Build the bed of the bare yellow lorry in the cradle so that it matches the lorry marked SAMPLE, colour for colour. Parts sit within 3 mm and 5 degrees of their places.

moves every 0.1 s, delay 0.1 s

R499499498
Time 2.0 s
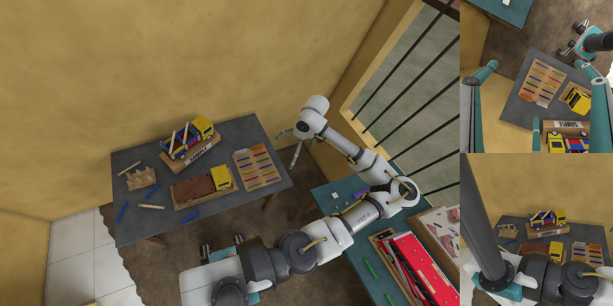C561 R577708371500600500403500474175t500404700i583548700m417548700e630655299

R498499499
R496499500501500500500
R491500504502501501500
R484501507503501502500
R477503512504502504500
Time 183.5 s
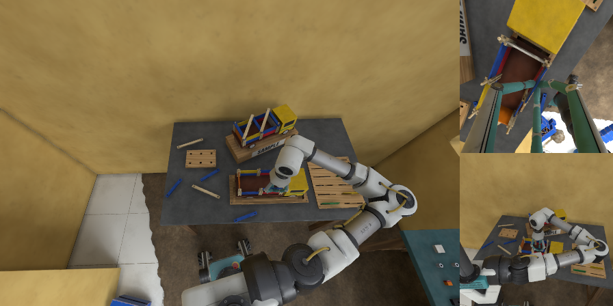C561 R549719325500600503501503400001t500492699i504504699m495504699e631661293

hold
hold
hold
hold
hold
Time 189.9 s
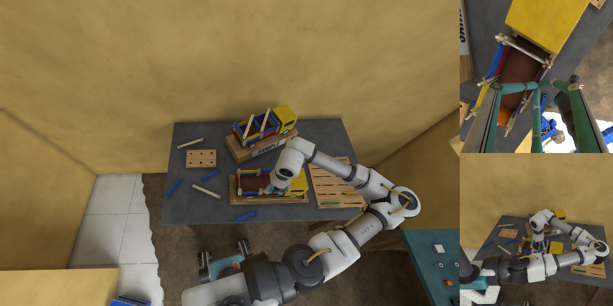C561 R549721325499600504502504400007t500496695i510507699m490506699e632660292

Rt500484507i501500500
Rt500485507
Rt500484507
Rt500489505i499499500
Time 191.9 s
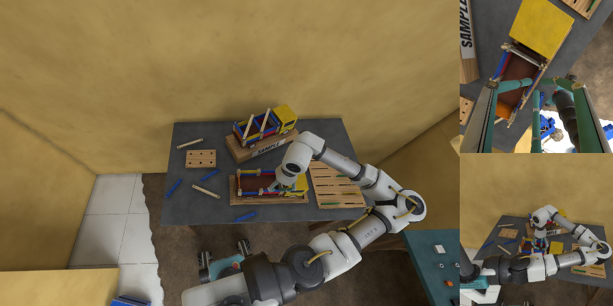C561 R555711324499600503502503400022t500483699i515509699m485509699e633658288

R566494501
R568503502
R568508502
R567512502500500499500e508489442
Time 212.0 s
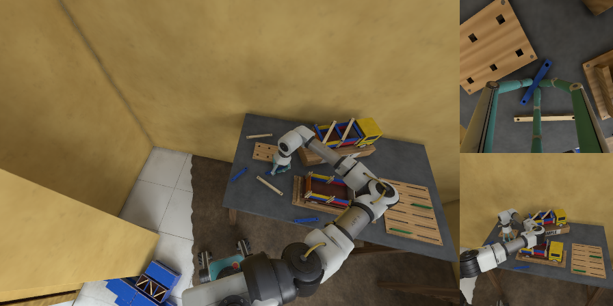C561 R564752363500600500532500405011t500484699i507507698m493507698e626668299

R500496498i494493497m507492497
R500489499
R500475499500499500500
R501458498500498500500
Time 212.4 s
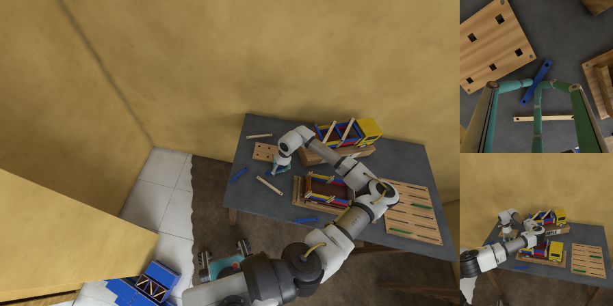C561 R564751362500600500532500405009t500485699i505507697m495507697e626668299

R506444495500494500500
R512436493500490501500
R520435488500485501500
R529438484500481501500
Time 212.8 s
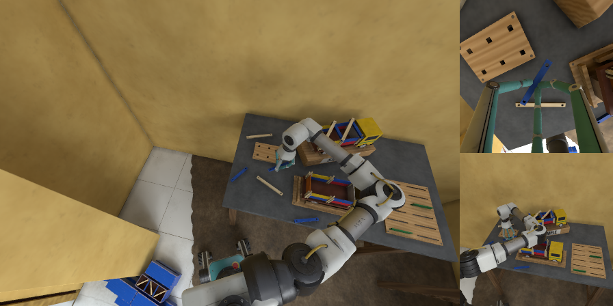C561 R566735362499600500538501407009t500485699i505507697m495507697e628664297

R538445479500479501500
R546454475500478501500
R553464472501478501500
R558474469501478501500
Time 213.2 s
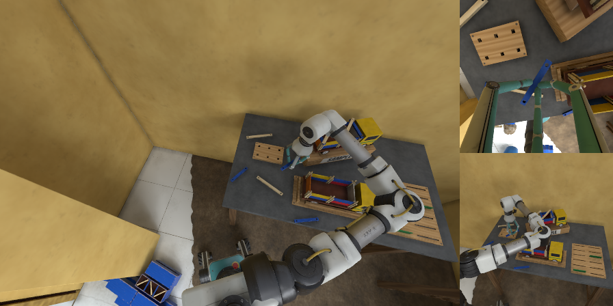C561 R578716356498600501558502419009t500485699i505507697m495507697e634658287

R560482468501478501500
R561489467500478501500e516489440
R562494467500478501500e511489443
R563496467500478501500e508491444
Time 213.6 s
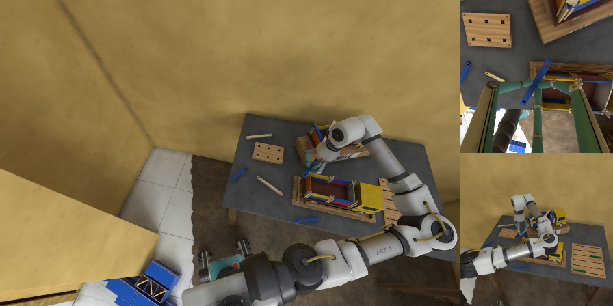C561 R598709346496600501577504436009t500485699i505507697m495507697e640653267

R563497467501478501500e505491445
R562497466501478501500e502491450
R562499467501480501500e500493454
R561501467501482500500e499497459
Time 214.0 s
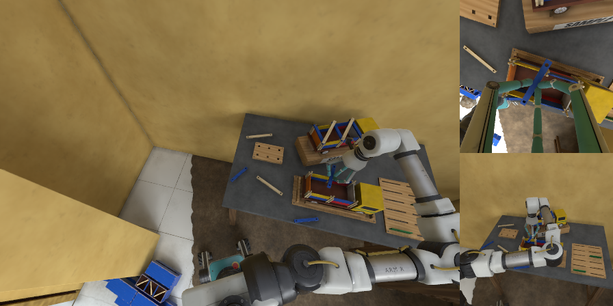C561 R619708335494600501591506458009t500485699i505507697m495507697e642650248

R556503470501486500500
R548506474501491500500
R536509480
R522511488500498499500
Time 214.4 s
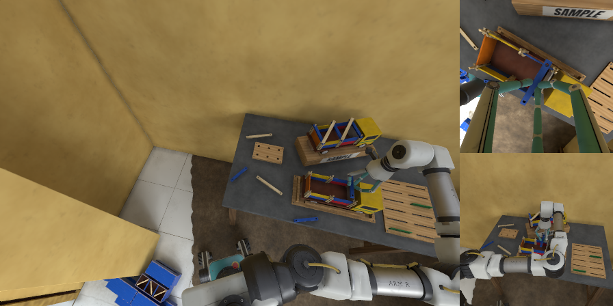C561 R639710325493600501597507475009t500485699i505507697m495507697e642649236

R510509494
R503505497
hold
hold
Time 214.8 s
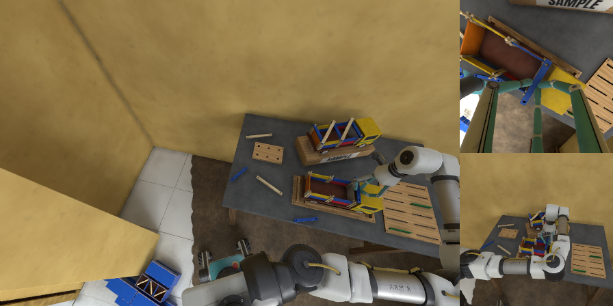C561 R645713322494600501597506477009t500485699i505507697m495507697e641649232

hold
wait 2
R498499500
hold
hold
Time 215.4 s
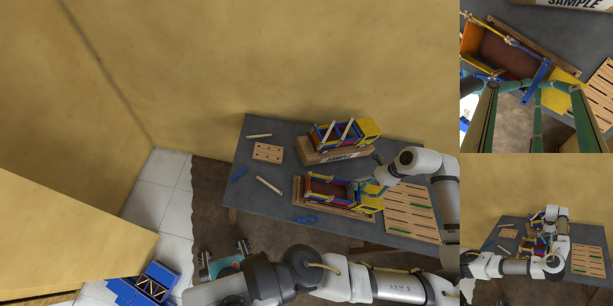C561 R645714322494600501597506477009t500485699i505507697m495507697e641648232

R499498500
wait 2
R499500499
R499501499
R499503499
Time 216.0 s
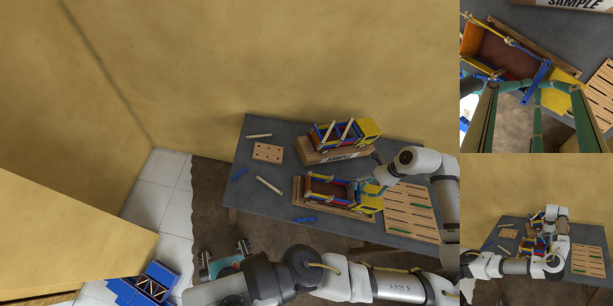C561 R645714323494600501597506477009t500485699i505507697m495507697e641648233

R499504499
R499505499
R499505499
R499505499
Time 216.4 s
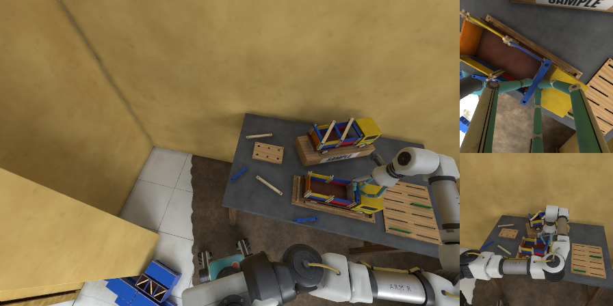C561 R645716323494600501597506477009t500485699i505507697m495507697e641649233

R499505499
R499505499
R499505499
R499505499
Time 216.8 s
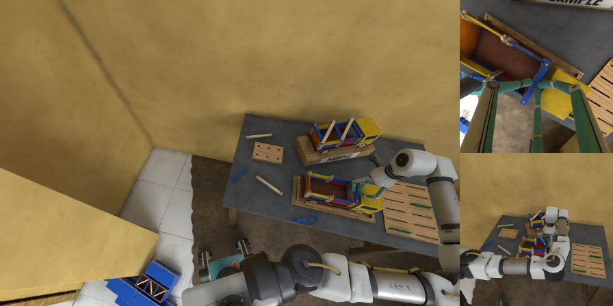C561 R645718323494600501597506477009t500485699i505507697m495507697e641649232

R499505499
R499504499
hold
hold
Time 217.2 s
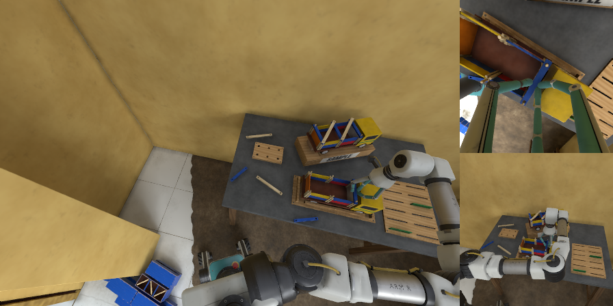C561 R645720322494600501597506477009t500485699i505507697m495507697e641649232

hold
Rt500509497i496495498m505494497
Rt500503499i499498499m502498499
Rt500499500i501500500m499500500
Rt500499500i501500500m499500500
Rt500499500i502501500m498501500
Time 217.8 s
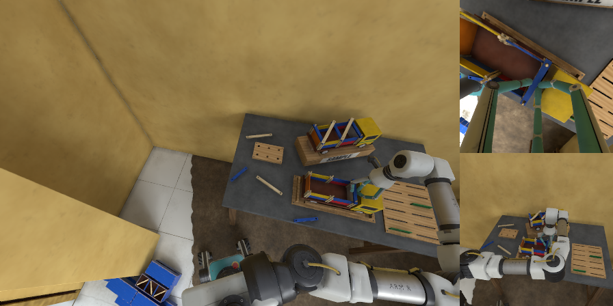C561 R645720323494600501597506477011t500484699i506507697m495507698e641649232

Rt500498500i502501500m498501500
Rt500495500i506503501m493503501
Ri508502501m491503501
Rt500499500i508502502m492502501
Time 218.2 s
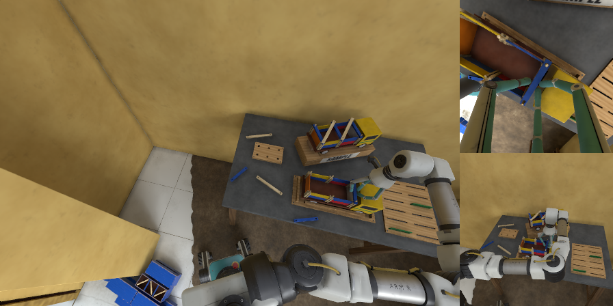C561 R645720322494600501597506477020t500479700i510510698m490510698e641649232

R499498499m495500501
R499493499i503500501m497500501
R498487500
R492475501500501500500m499500500e501502507
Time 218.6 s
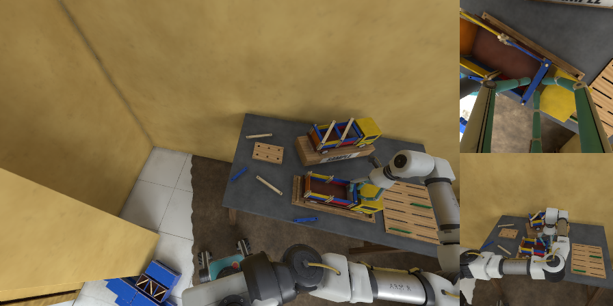C561 R645719322494600501597506477028t500479700i517510699m483511699e641649232

R484465503t500499500i502501500m498500500
R467464508500502500500t500497500i503502500m497501500
R451471512500504500500
R438484516499506499500
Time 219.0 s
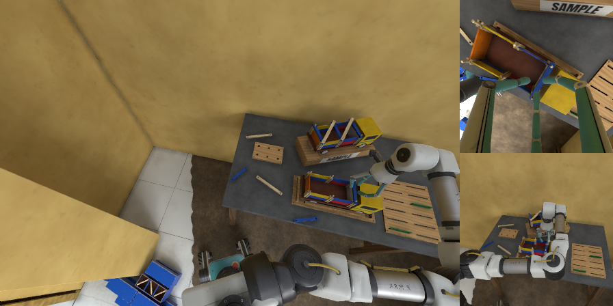C561 R638709324494600501597506475033t500477700i520512699m480511700e641648234

R433494517499507499500e502503531
R431503517499508499500e502506534
R432508517499509500500e501508537
R432512517499510500500
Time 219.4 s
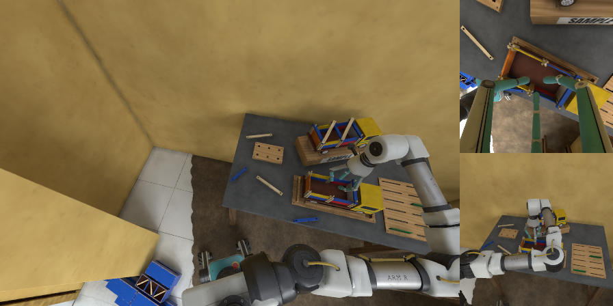C561 R616707330496600501594504467035t500476700i520512699m480512700e642649243

R432514517499511500500
R432515517500511500500
R432515517500510499500
R432515516500510499500
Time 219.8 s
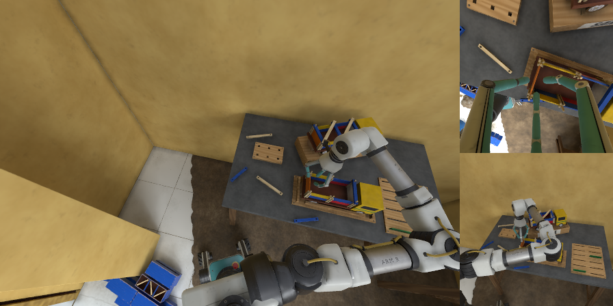C561 R593712336496600500589503455035t500476700i520512699m480512700e642651258

R432515516500510499500
R432515517500510500500
R432514516500510500500
R432514517500510500500
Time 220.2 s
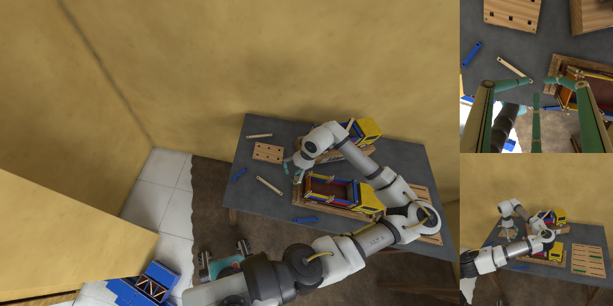C561 R571718342498600500584502445035t500476700i520512699m480512700e637656279

R432515516500510499500e467516559
R432516516500510499500
R433516516500510499500
R433518516500510499500
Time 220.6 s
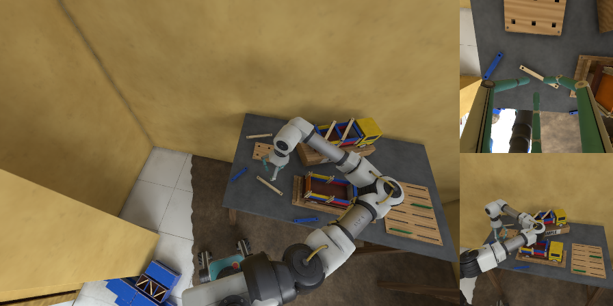C561 R548723348499600499577501436035t500476700i520512699m480512700e625663301

R435521516501510499500
R437525515501508500500
R440529514501507500500
R450532512
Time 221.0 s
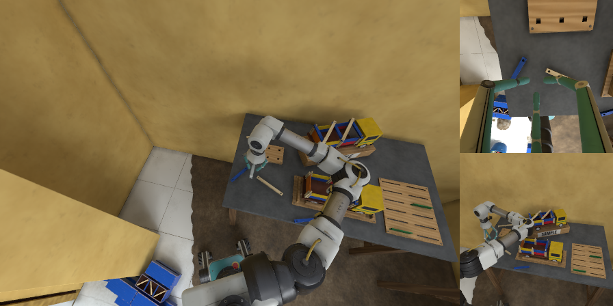C561 R526731354500600499569500428035t500476700i520512699m480512700e609669318

R462534509501503500500e472515517
R477530505
R489523501
R496513499
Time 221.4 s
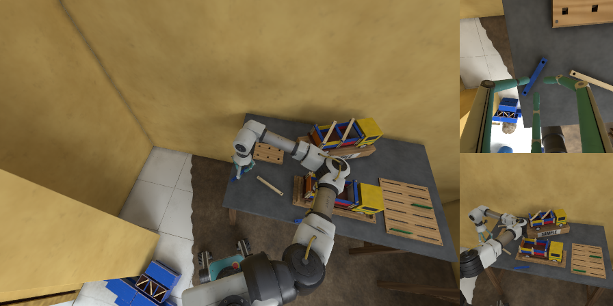C561 R515742357500600499567499425035t500476700i520512699m480512700e598674326

hold
hold
R499499499
hold
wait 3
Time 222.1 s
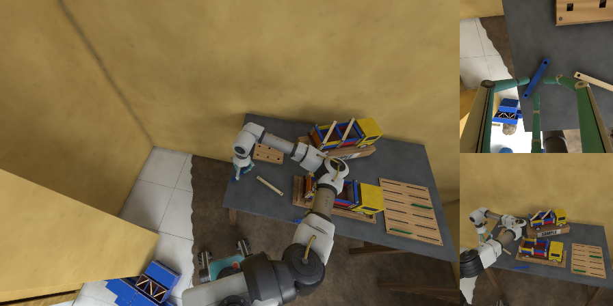C561 R514745357500600500567500425035t500476700i520512699m480512700e597676326

R500499498
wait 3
R499502499
R499507499
R499513499
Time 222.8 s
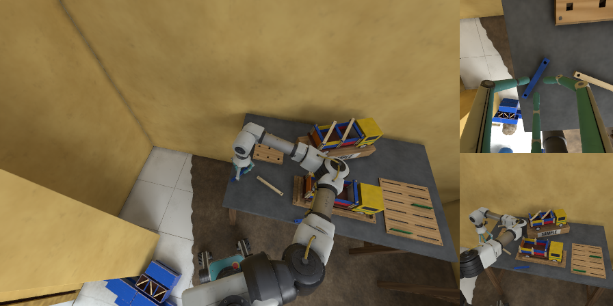C561 R514745357500600500567500425035t500476700i520512699m480512700e597676326

R499517499t500503500i498499500m503499500
R499515499t500508500i493496500m507496500
R499511499t500501500i499499500m502499500
R500505499t500505498i493496498m507496498
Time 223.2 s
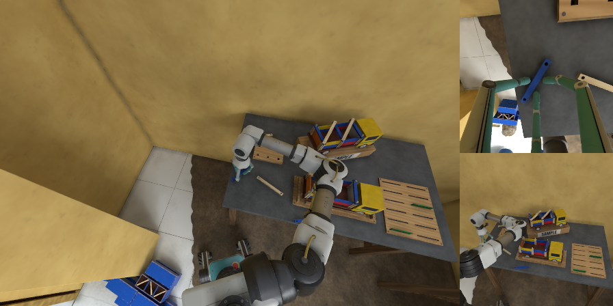C561 R514751357500600500567500425028t500480700i518511699m483510700e597678325

Rt500503500i498499500m502499500
Ri497498501m503498501
Rt500497501i498499501m498501501
Rt500501500i500499500m500499500
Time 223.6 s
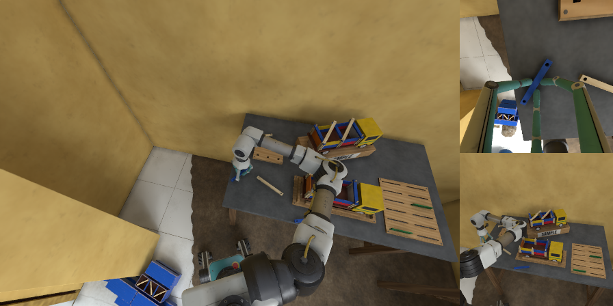C561 R514752357500600500567500425020t500483699i514509699m487508699e597678325

Rt500505498i495497498m506496498
Rt500511497i490494496m511493496
Rt500512496i487492495m513492495
R499500498i492493497m508493497
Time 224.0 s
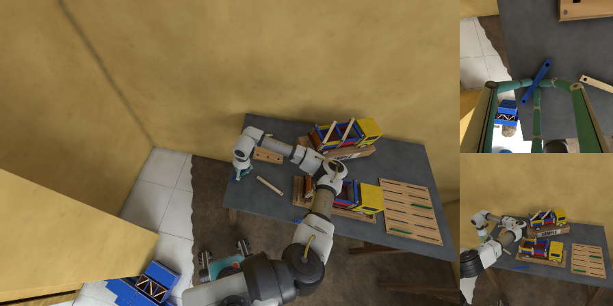C561 R514752357500600500567500425011t500484699i507507697m493507698e597678325

Ri498493498m503493498
R500496498i499492499m502492499
R501489498t500511497m502491498
R510480496
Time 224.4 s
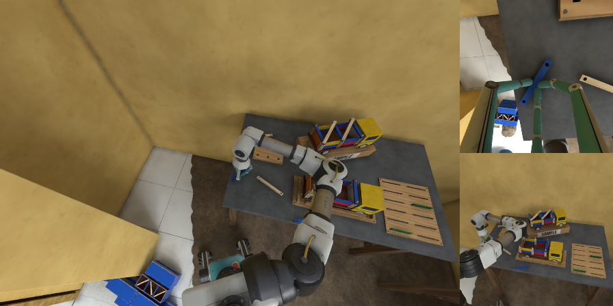C561 R514752357500600500567500425009t500484699i506506697m494506698e597678325

R523471493500499500500
R539466488500497500500t500512496i499491498m501491498
R550464485500494501500
R557465483500492501500
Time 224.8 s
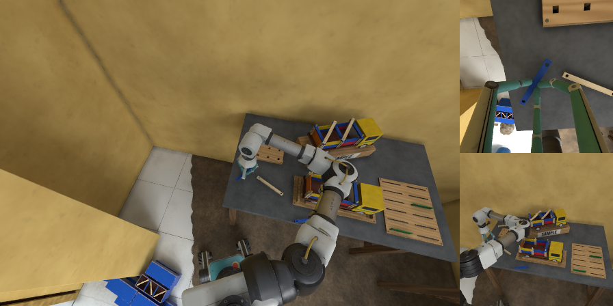C561 R523742355500600500568501427009t500483699i506505697m494505697e603674322

R560466482500490501500t500513496i500492498m500491498
R561468482500489501500
R561469482500488501500i501491499m499491499
R561469481500488501500
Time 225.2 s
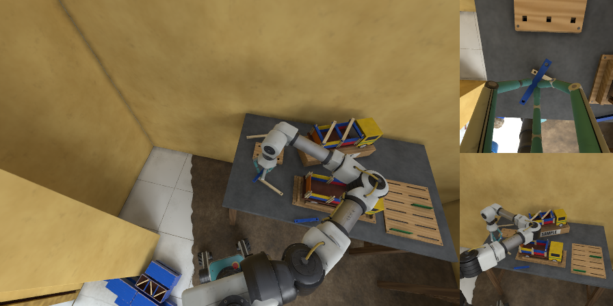C561 R543731349498600501576502435009t500483699i506505697m494505697e620667308

R561469481500488501500
R561470481500488500500
R561470482500488500500
R561470482500487501500
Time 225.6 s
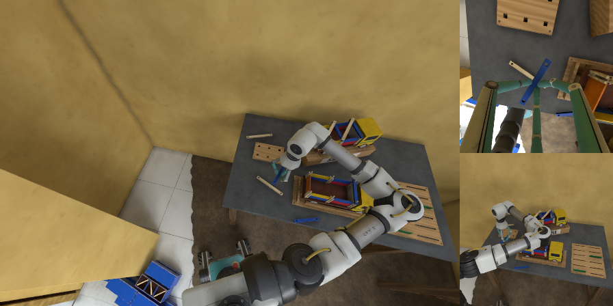C561 R564721343496600501585504447010t500483699i507505698m494505698e633660289

R561470482500488501500
R562470481500488501500e516485442
R562471481501488501500
R562473481501488501500
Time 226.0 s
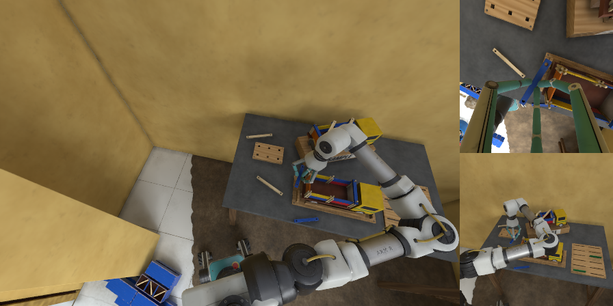C561 R585712338495600501591505460010t500483699i507505698m494505698e640653269

R563476481501488501500
R563482481500489500500
R563491482501491500500e501495458
R554504483500493500500
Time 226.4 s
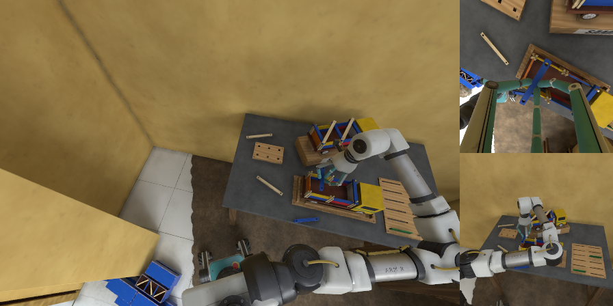C561 R607704332493600501596507473010t500483699i507505698m494505698e642649251

R540518487
R524525491
R511523496500499499500
R504515498
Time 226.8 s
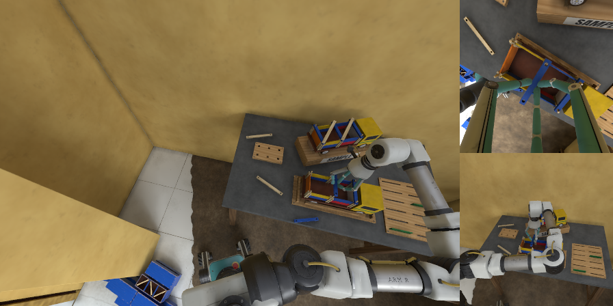C561 R620710328493600500597507477010t500483699i507505698m494505698e642648241

hold
hold
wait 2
R499499498
R499501498500501501500
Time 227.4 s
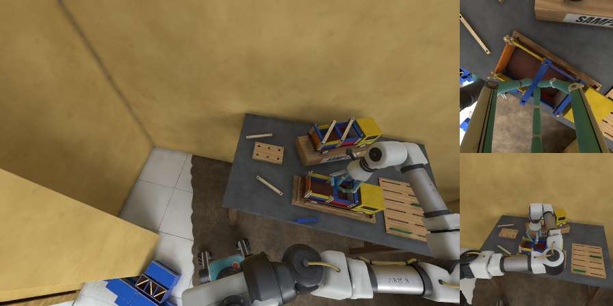C561 R621713328493600501597507478010t500483699i507505698m494505698e642648239

R500503499
R500504499t500514495
R499505499
R499505499
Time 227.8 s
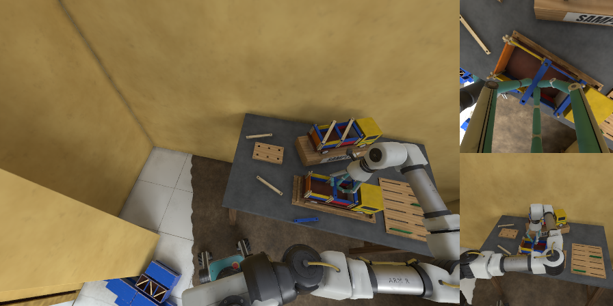C561 R621714328492600501597508477010t500483699i507505698m494505698e642648239

R499505499
R499505499
R499505499
R499505499
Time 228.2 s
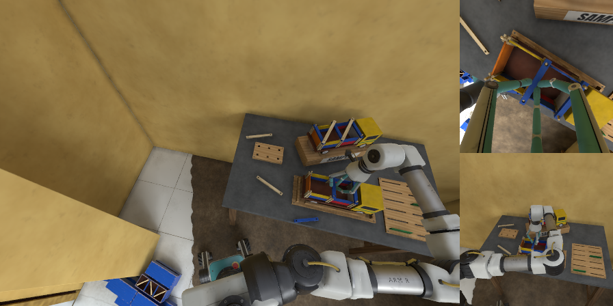C561 R621717328492600501597508477010t500483699i507505698m493505698e642648239

R499505499
R499505499
R499504498
hold
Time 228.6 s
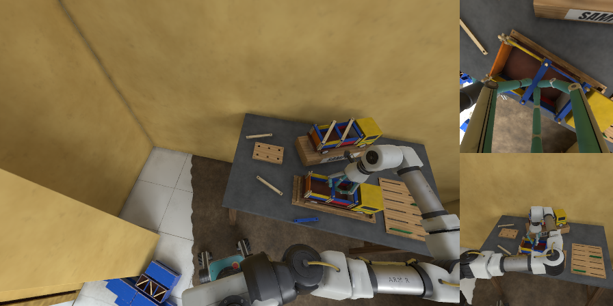C561 R621719328492600501597508477010t500483699i507505698m493505698e642648239

hold
R499499499
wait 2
Rt500507498i500496499m499496499
Rt500501500i500500501m501500500
Rt500499500i501500500m499500500
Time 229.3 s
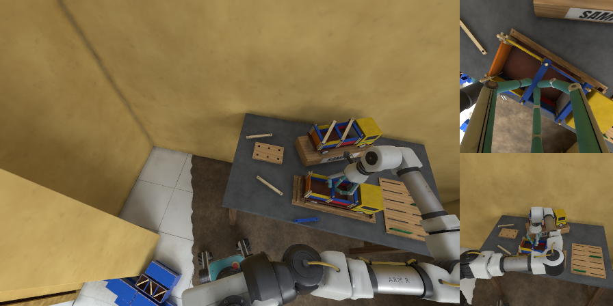C561 R621719328492600501597508477010t500483699i506505697m494505697e642648239

Rt500499500i502501500m498501500
Rt500498500i503501500m497501500
Rt500498500i503501500m496501500
R499498498t500497499i503501500m497501500
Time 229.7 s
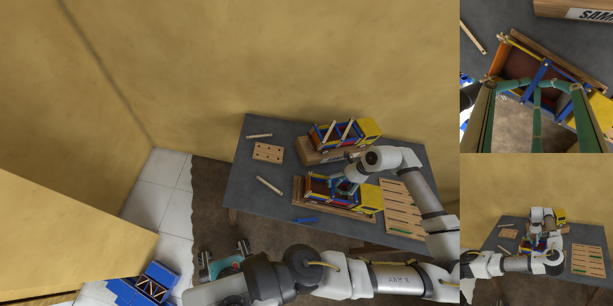C561 R621720327492600501597508477015t500480699i508507698m492507698e642648239

Rt500498500i506503501m494503501
R499495499t500500501i507503501m494503501
R499489499i506502501m494502501e501505500
R498477498500502500500m496501501
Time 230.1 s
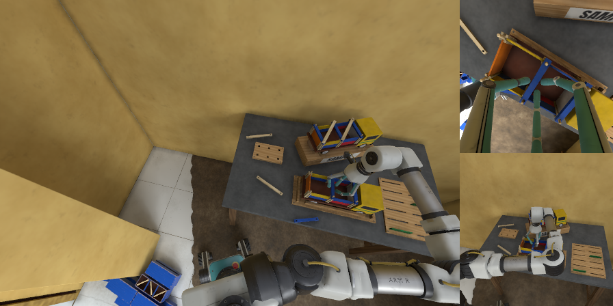C561 R621719327492600501597508477026t500478700i515510699m485510698e642648239

R496463495500506499500
R492458490499511499500t500498500i503502501m497502501
R486462484498517499500i503502501
R480475478498521499500m498501500
